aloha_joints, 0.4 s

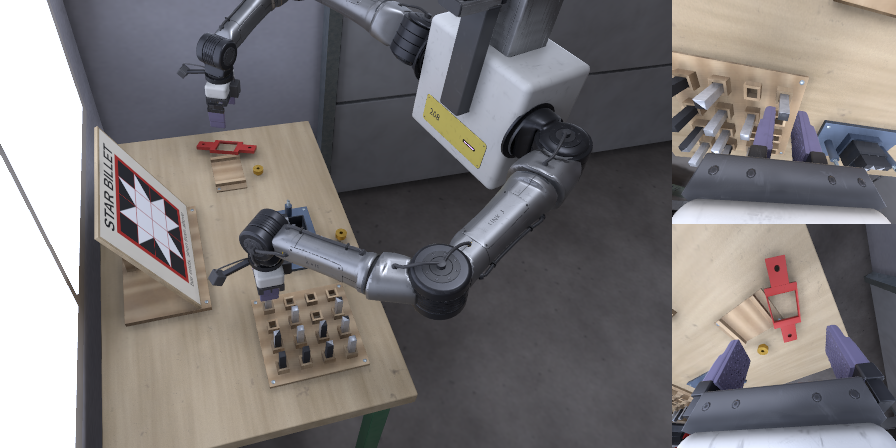R joints 112 72 -125 104 93 -75 67, 465 -452 139, 0 0 -100, -60 -80 0, 94. L joints 81 20 -91 78 82 -84 43, 595 78 87, 0 0 -100, -25 -97 0, 23. Torso joints 341. Camera 862 683 1034, -38 -55 -75, -86 51 7
[1.405, 0.355, -1.589, 1.357, 1.435, -1.466, 0.755, 0.25, 1.955, 1.256, -2.181, 1.823, 1.623, -1.306, 1.168, 1.00, 0.341]

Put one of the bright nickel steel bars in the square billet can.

[1.390, 0.354, -1.593, 1.350, 1.423, -1.453, 0.752, 0.25, 1.955, 1.256, -2.181, 1.823, 1.624, -1.306, 1.168, 1.00, 0.341]
